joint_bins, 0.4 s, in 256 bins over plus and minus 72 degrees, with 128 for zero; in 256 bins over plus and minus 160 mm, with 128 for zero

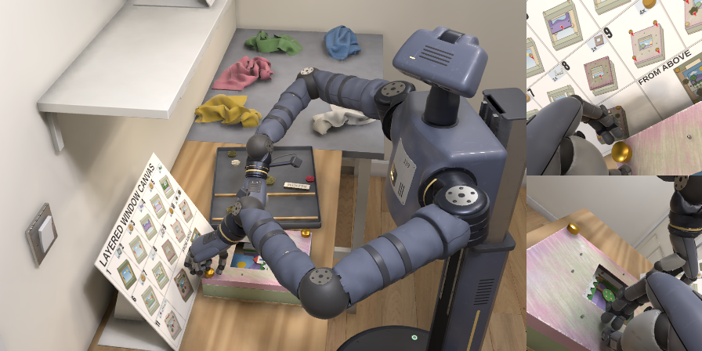R joints 70 58 -87 115 100 -33 -34, 453 -97 85, 8 25 -96, 24 93 26, 2, tips 15 39 123, 24 56 125, 6 56 126, -10 40 66, -21 39 60. L joints 81 26 -92 97 46 -71 71, 585 35 87, 0 -1 -100, -99 14 0, 32, tips 15 -23 124, 23 -70 125, 7 -71 126, -10 -41 66, -21 -39 59. Torso joints 658. Base. Camera 554 1149 1165, -8 -81 -59, -99 11 -2

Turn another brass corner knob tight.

128 128 128 128 128 128 128 63 128 127 128 128 128 128 128 128 128 128 128 128 128 128 128 125 107 132 111 125 82 184 83 128 128 128 128 128 128 128 128 128 128 128 128 128 128 128 128 128 128 128
